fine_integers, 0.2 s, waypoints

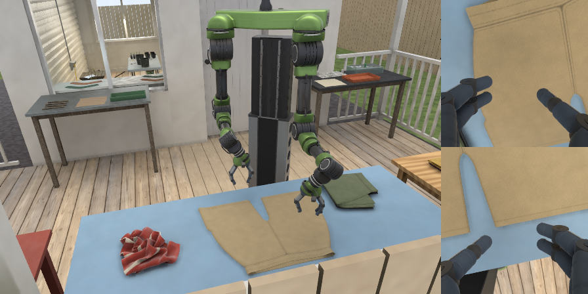R 314 -19 939, 19 4 -98, 55 -83 7, 58, tips 0 -39 145, 12 37 146, -12 37 146. L 425 354 940, 0 0 -100, 25 -97 0, 58, tips 0 38 145, 12 -37 146, -12 -37 146. Base. Camera 1614 518 1857, -80 -40 -45, -43 90 -4
31358,-1896,93859,29765,9046,2978,5841,0,-3861,14505,1151,3690,14644,-1152,3690,14644,42483,35416,94041,31155,4003,7,5815,0,3834,14510,1151,-3691,14620,-1152,-3691,14620,0,0,0

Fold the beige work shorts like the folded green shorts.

28563,2252,93508,29906,9079,2429,5723,0,-3834,14503,1151,3649,14640,-1151,3649,14640,43560,36448,93265,31077,4546,-10,5681,0,3803,14508,1151,-3650,14617,-1151,-3650,14617,-1,-10,-2
